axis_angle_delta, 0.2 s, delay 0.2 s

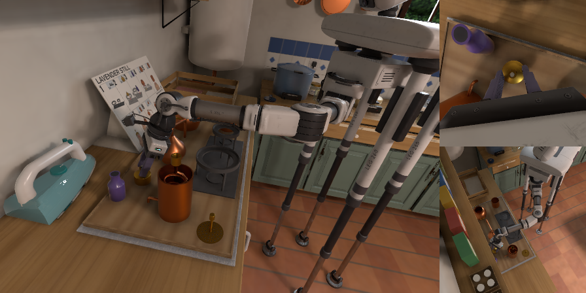R 939 -28 60, 38 -2 -93, -5 -100 0, 38. Base. Camera 1006 590 524, -39 -76 -52, -91 39 11

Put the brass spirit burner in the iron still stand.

position: 0.0 0.0 0.0; gripper: 0.0
base: 0.0 0.0 0.0
